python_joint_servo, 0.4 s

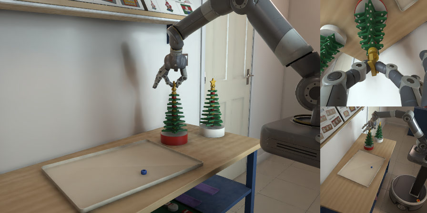R joints -22 32 -23 80 -19 58 -58, 768 5 323, 36 -23 -90, 64 76 7, 3, tips 0 -14 176, 30 99 175, 0 12 176, -30 95 177. Torso joints 731. Base. Camera -318 916 482, 78 -59 -20, -60 -80 -1
arm.servo_j([-0.381, 0.557, -0.398, 1.395, -0.337, 1.008, -1.015])
arm.gripper.move(0.003)
arm.move_thumb(0.000, -0.014, 0.176)
arm.move_index(0.030, 0.099, 0.175)
arm.move_middle(0.000, 0.012, 0.176)
arm.move_ring(-0.030, 0.095, 0.177)
torso.move(0.731)
base.move(0.000, 0.000, 0.000)

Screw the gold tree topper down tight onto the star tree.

arm.servo_j([-0.385, 0.564, -0.403, 1.385, -0.339, 1.018, -0.999])
arm.gripper.move(0.000)
arm.move_thumb(0.000, -0.011, 0.174)
arm.move_index(0.030, 0.098, 0.175)
arm.move_middle(0.000, 0.007, 0.174)
arm.move_ring(-0.030, 0.094, 0.177)
